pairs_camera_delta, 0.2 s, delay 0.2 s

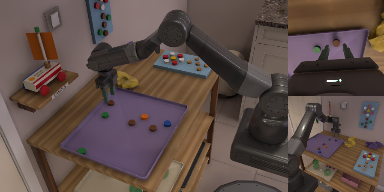R -160 -1 1414, 6 79 61, 45 -56 69, 44. Base. Camera 1750, -6 -79 -61

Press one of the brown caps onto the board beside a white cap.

position x=+1 y=+7 z=+5 rotation rx=-0.1 ry=-0.2 rz=+0.2 | base forward=+0 left=+0 turn_left=+0.0
